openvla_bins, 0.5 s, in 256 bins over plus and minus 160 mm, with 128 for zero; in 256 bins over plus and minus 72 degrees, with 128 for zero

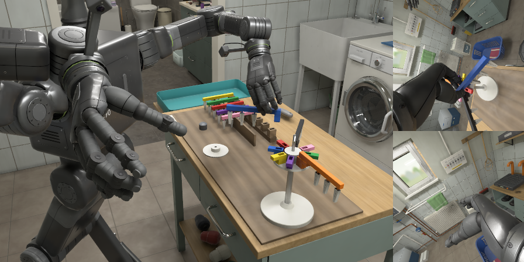R -44 20 427, 85 51 -11, -34 38 -86, 96, tips 15 -12 123, 21 106 124, 4 106 125, -13 107 122, -28 104 102. L 187 -61 1012, 38 87 31, 34 -44 83, 8, tips 15 -34 124, 21 -56 126, 4 -56 125, -13 -50 121, -28 -52 109. Base. Camera 724, -3 -88 -47

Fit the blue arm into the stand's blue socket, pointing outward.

128 129 127 128 128 128 255 128 128 128 128 128 128 128 128 128 128 128 128 128 128 128 127 171 112 127 134 130 0 127 129 129 128 129 128 128 127 129 128 128 128 128 128 128 128 128 128
